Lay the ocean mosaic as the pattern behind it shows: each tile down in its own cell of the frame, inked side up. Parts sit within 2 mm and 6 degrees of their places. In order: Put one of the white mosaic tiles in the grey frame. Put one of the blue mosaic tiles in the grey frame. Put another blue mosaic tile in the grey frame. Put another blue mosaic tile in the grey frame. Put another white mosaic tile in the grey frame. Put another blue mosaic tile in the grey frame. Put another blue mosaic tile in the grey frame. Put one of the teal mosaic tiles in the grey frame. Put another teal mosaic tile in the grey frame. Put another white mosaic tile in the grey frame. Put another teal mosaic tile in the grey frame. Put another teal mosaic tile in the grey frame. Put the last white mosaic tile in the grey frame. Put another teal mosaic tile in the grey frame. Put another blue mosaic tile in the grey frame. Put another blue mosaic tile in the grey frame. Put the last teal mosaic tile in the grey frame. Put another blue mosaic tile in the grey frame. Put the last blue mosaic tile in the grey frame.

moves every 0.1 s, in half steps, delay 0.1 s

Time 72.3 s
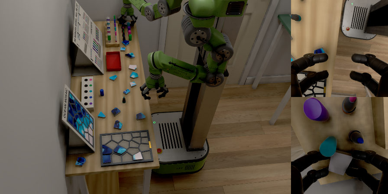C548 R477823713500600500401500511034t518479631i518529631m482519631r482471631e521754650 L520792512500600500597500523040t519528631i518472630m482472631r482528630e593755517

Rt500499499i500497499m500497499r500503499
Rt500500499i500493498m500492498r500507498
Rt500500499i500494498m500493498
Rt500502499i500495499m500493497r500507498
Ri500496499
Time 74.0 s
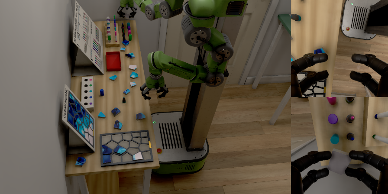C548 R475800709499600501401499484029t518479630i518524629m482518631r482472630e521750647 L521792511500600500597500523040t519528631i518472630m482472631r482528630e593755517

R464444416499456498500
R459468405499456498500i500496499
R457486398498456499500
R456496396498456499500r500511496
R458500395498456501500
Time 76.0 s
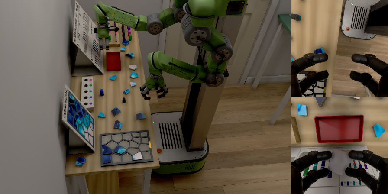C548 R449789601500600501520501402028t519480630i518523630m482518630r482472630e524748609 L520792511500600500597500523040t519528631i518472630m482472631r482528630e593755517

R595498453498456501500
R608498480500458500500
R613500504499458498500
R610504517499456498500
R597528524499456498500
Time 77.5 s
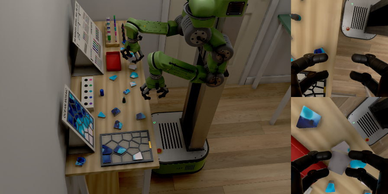C548 R490807598500600500583500444028t519479629i518523630m482518630r482472630e563753617 L521792511500600500597500523040t519528631i518472630m482472631r482528630e593755517

hold
R501500502
hold
R501500502
hold
R500500500
hold
B500502500
B499507500
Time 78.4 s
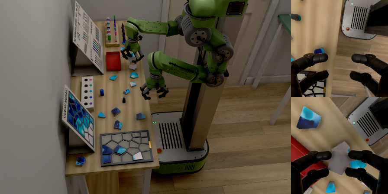C548 R490807598500600500583500444028t519479629i518523630m482518630r482472630e564753616 L521792511500600500597500523040t519528631i518472630m482472631r482528630e593755517

B498515500
B497523500
B495531500
B494539499
B493546499
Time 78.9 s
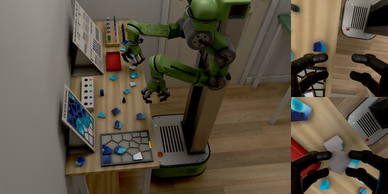C548 R492807588500600500583500444028t519479629i518523630m482518630r482472630e567753604 L523792501500600500597500523040t519528631i518472630m482472631r482528630e596755505

Rt500500501 B493551499
B492555500
Rt500501500i500498499m500493497r500507498 B491559500
Rt500502499 B491563499
Rt500501499 B491566499
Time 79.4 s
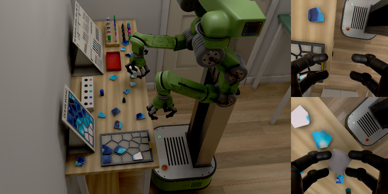C548 R500807560500600500583500444028t519479630i518523630m482518630r482472631e575753574 L531792473500600500597500523040t519528631i518472630m482472631r482528630e604755475

B490567499
B489567500
B490566500
B491564499
B491561499
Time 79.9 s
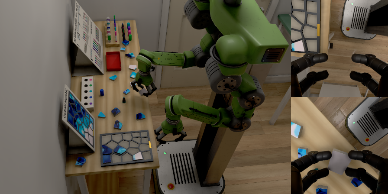C548 R510807525500600500583500444028t519479630i518523630m482518630r482472631e584753540 L540792438500600500597500523040t519528631i518472630m482472631r482528630e613755441

B491557499
B492552500
B493547500
B494541500
B495534499
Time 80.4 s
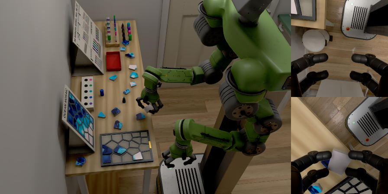C548 R517807498500600500583500444028t519479630i518523630m482518630r482472631e591753514 L547792410500600500597500522040t519528631i518472630m482472631r482528630e620755415

B497526499
B498518500
B499510500
hold
hold
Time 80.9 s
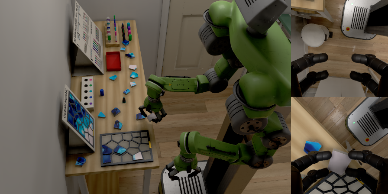C548 R519807487500600500583500444028t519479630i518523630m482518630r482472631e594753506 L550792400500600500598500522040t519528631i518472630m482472631r482528630e622755406

hold
hold
hold
hold
R500500484500490500500
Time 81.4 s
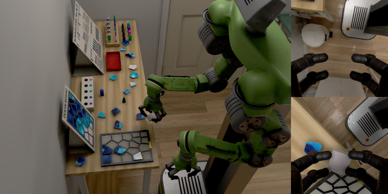C548 R519807488500600500583500444028t519479630i518523630m482518630r482472631e593753506 L550792401500600500597500522040t519528631i518472630m482472631r482528630e622755406

R496500468500478500500
R494500452500466500500r500508497
R493498440500458500500
R491498424498448501500i500498499
R488498414498440501500t500502499i500497498m500492496r500509496
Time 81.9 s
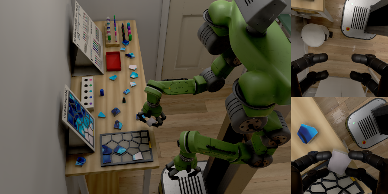C548 R518807477500600501595500468028t519479630i518523630m482518630r482472631e587753506 L550792401500600500597500522040t519528631i518472630m482472631r482528630e622755406

R489498410498438501500i500496498m500491496r500510496
R489500410498438501500t500503499m500490495r500511496
R489500410498438501500
R490498414498440501500
R491496424498448501500
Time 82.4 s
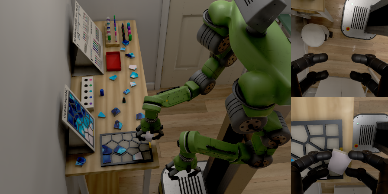C548 R515807453500600501597500524027t519480630i518523629m482518630r482472631e574753499 L549792401500600500598500522040t519528631i518472630m482472631r482528630e622755406

R492498438498456501500
R495498456498468501500
R496498470498480501500
R498498486498490501500t500501499i500497499m500491496r500509496
Ri500499500m500493497r500508497
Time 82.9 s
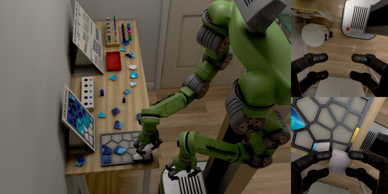C548 R513807439500600500585500552027t519480630i518523629m482518630r482472631e568752493 L549792401500600500598500522040t519528631i518472630m482472631r482528630e622755406

hold
hold
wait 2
R501500502
hold
Rm500492496
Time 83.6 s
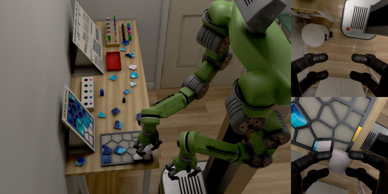C548 R513807440500600500585500553027t519480629i518523629m482518631r482472631e568752493 L549792401500600500597500522040t519528631i518472630m482472631r482528630e622755406

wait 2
R501512502500492500500
R501528502500486500500
R501538502500488500500
R500540500500490500500
R502536499t500501500i500498499m500491495
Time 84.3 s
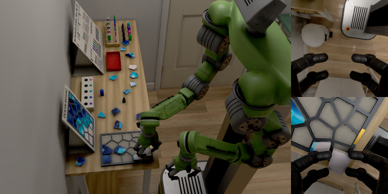C548 R513813440500600500581500559027t519480629i518523629m482518631r482472631e568754493 L549792401500600500598500522040t519528631i518472630m482472631r482528630e622755406

R502528501i500497499m500490495r500510496
R501516502t500502499i500496498m500489494
R500510500t500501500i500499500m500492496r500508497
R500508500
R502506501t500501500m500494497r500506498
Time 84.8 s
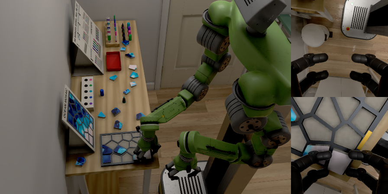C548 R513819440500600500580500561027t519480630i518523629m482518630r482472631e568756493 L549792401500600500598500522040t519528631i518472630m482472631r482528630e622755406

Rt500500499m500498499r500502499
Rt500499500i500501500m500501500r500499500
R500500500t500498500r500498500
Rt500497500i500503500m500503500r500498500
Rt500495501i500504500m500505500r500496501
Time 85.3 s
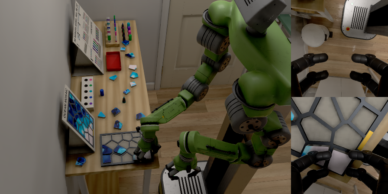C548 R513820440500600500580500561029t519478630i518524630m482519631r482471631e568756493 L549792401500600500597500522040t519528631i518472630m482472631r482528630e622755406

Rt500493502i500505500m500509500r500495503
Rt500492502m500509500r500498501
Rt500493502i500502501m500506500r500501499
Rt500494501r500503498
R501500502r500503499
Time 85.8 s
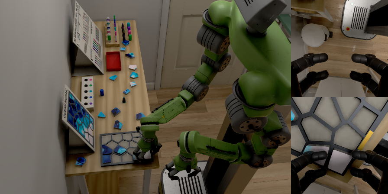C548 R513820440500600500580500561042t519470631i518529630m482529631r482468631e568756493 L550792401500600500598500522040t519528631i518472630m482472631r482528630e622755406

R501494502
R500486500
R500476500t500502500
R497470505500502500500t499500500i500503500m500503500r500497500
R483472521500512500500t499500500
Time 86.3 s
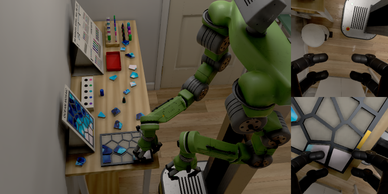C548 R513816440500600500580500560045t519468631i518529631m482529631r482470631e569755493 L549792401500600500597500522040t519528631i518472630m482472631r482528630e622755406

R467480540500526500500t500499500
R449486557500538500500
R439490568500544500500
R436492572502546499500
R437494574502546499500
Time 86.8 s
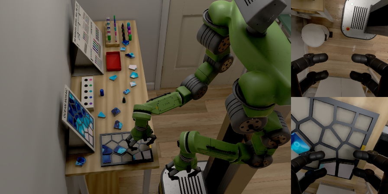C548 R501812453500600499594500535049t518467631i518532631m482532631r482467631e565754495 L549792401500600500597500522040t519528631i518472630m482472631r482528630e622755406

R435494575502546499500
R435496575501546502500
R434494573501546502500
R438496572502544501500
R446494562502538501500
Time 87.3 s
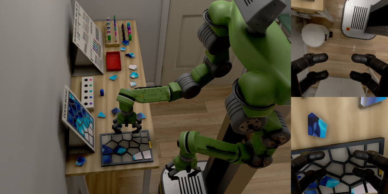C548 R484810472501600499600499493049t518467631i518532631m482532631r482467631e556753496 L549792401500600500597500522040t519528631i518472630m482472631r482528630e622755406

R457496550502532501500
R468496537501524502500
R480498526501516502500
R491498513
hold
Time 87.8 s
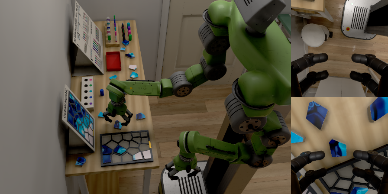C548 R475810483500600500595500470049t518467631i518532631m482532631r482467631e550753497 L549792401500600500598500522040t519528631i518472630m482472631r482528630e622755406

hold
R502498499
hold
hold
R502498499
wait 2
R502512499
R504526499500498500500
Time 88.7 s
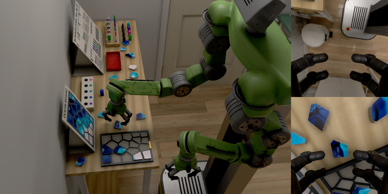C548 R475811483500600500595500470049t518467631i518532631m482532631r482467631e550753497 L549792401500600500598500522040t519528631i518472630m482472631r482528630e622755406

R504538499
R502542499500498500500
R502538501
R502530501
R502520501
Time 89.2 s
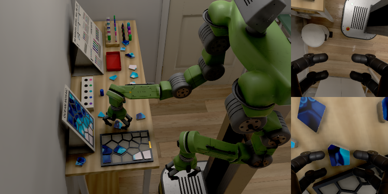C548 R475821483500600500596500472049t518467631i518532631m482532631r482467631e550755497 L549792401500600500598500522040t519528631i518472630m482472631r482528630e622755406

R502512499
hold
hold
hold
Rt500505499i500495500m500495500r500505500
hold
